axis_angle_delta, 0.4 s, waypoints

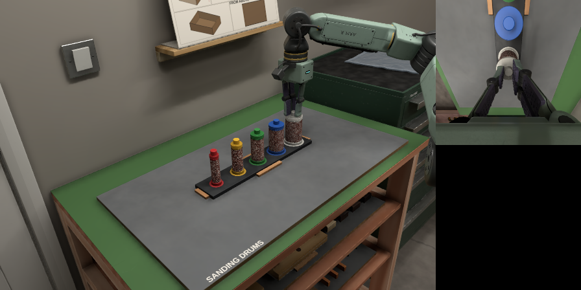R 684 -65 129, 0 0 -100, 100 0 0, 17. Base. Camera 44 733 579, 69 -54 -48, -65 -76 -7

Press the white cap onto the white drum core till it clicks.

position: 0.0 0.0 0.0; rotation: 0.57 0.10 0.82 0.1; gripper: 2.8
base: 0.0 0.0 0.0
